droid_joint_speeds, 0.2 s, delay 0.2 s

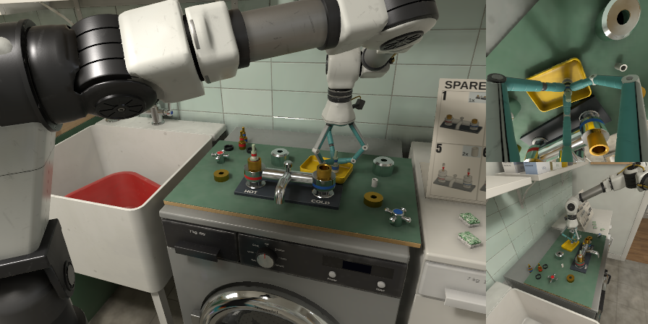R joints 46 103 -75 80 -74 63 -14, 296 -700 881, 0 0 -100, -98 21 0, 10, tips 0 -9 167, 10 6 167, -10 6 167. Torso joints 395. Base. Camera -461 -253 1383, 85 -21 -48, -27 -96 -6

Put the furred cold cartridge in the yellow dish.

[0.00, 0.00, 0.00, -0.01, 0.00, 0.00, 0.00, 1.00, 0.000, 0.000, 0.000, 0.000, 0.000, 0.000, 0.000, 0.000, 0.000, 0.000, 0.000, 0.000, 0.00]
